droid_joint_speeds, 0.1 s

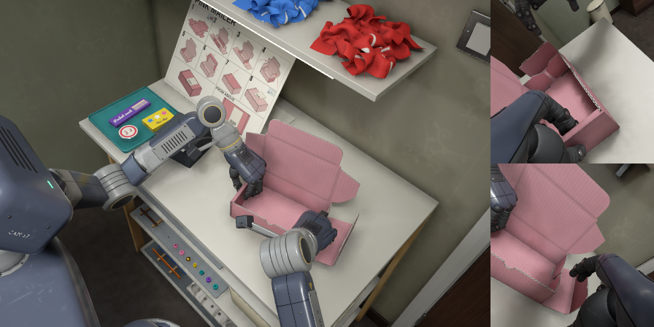R joints 57 71 -75 120 47 -78 44, 489 -164 130, 17 3 -98, 96 21 18, 82, tips 15 0 125, 23 96 126, 6 97 125, -10 40 65, -21 39 59. L joints 13 49 -27 74 58 -96 -53, 540 59 42, 1 -4 -100, -17 99 -4, 5, tips 16 -30 124, 23 -51 125, 6 -50 125, -10 -41 58, -21 -40 53. Torso joints 462. Base. Camera 47 -382 925, 48 44 -76, 71 -70 4

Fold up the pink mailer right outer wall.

[0.71, -0.24, 0.07, -0.32, 1.22, 0.90, -2.00, 0.19, -0.001, 0.011, 0.003, 0.001, 0.017, 0.004, 0.000, 0.000, 0.000, 0.000, 0.000, 0.000, 0.000, 0.000, 0.000, -0.05, 0.14, 0.00, -0.27, 0.17, -0.14, -0.29, 1.00, 0.000, 0.000, 0.000, 0.000, 0.000, 0.000, 0.000, 0.000, 0.000, 0.000, 0.000, 0.000, 0.000, 0.000, 0.000, -0.002, 0.000, 0.000, 0.00]
